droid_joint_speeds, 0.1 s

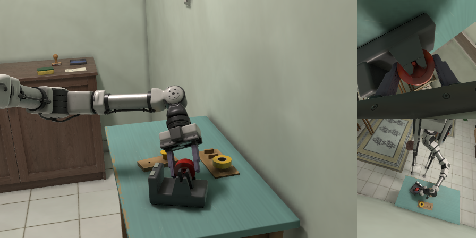R joints -65 65 86 90 70 81 -78, 730 10 73, -10 -72 -68, 86 -41 31, 58. Torso joints 671. Camera 433 -993 608, 25 90 -35, 96 -28 -3

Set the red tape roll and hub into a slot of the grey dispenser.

[0.00, 0.00, 0.00, 0.00, 0.00, 0.00, 0.00, 0.35, 0.000]
